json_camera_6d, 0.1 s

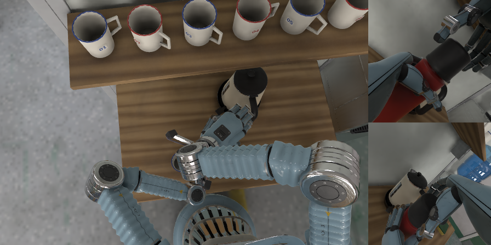R 126 11 876, 2 21 98, 72 -68 14, 102, tips 16 30 126, 25 148 128, 7 148 127, -11 149 123, -28 152 106. L 156 27 966, 95 -29 9, 30 93 -20, 63, tips 17 -40 129, 25 -119 128, 6 -119 128, -11 -124 123, -27 -150 108. Camera 1153, 0 -22 -98
{"right": {"position": [0.126, 0.011, 0.876], "rotation": [-0.698, -0.697, 0.165, 0.716, -0.684, 0.138], "gripper": 0.102, "thumb": [0.016, 0.030, 0.126], "index": [0.025, 0.148, 0.128], "middle": [0.007, 0.148, 0.127], "ring": [-0.011, 0.149, 0.123], "little": [-0.028, 0.152, 0.106]}, "left": {"position": [0.156, 0.027, 0.966], "rotation": [0.029, -0.222, -0.975, 0.299, 0.932, -0.203], "gripper": 0.063, "thumb": [0.017, -0.040, 0.129], "index": [0.025, -0.119, 0.128], "middle": [0.006, -0.119, 0.128], "ring": [-0.011, -0.124, 0.123], "little": [-0.027, -0.150, 0.108]}}

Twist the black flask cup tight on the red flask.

{"right": {"position": [0.126, 0.013, 0.875], "rotation": [-0.901, -0.422, 0.104, 0.434, -0.882, 0.184], "gripper": 0.102, "thumb": [0.016, 0.030, 0.126], "index": [0.025, 0.148, 0.128], "middle": [0.007, 0.148, 0.127], "ring": [-0.011, 0.149, 0.123], "little": [-0.028, 0.152, 0.106]}, "left": {"position": [0.156, 0.031, 0.964], "rotation": [0.038, -0.217, -0.975, 0.163, 0.964, -0.208], "gripper": 0.048, "thumb": [0.017, -0.053, 0.130], "index": [0.024, -0.102, 0.125], "middle": [0.006, -0.109, 0.126], "ring": [-0.011, -0.119, 0.122], "little": [-0.027, -0.150, 0.108]}}
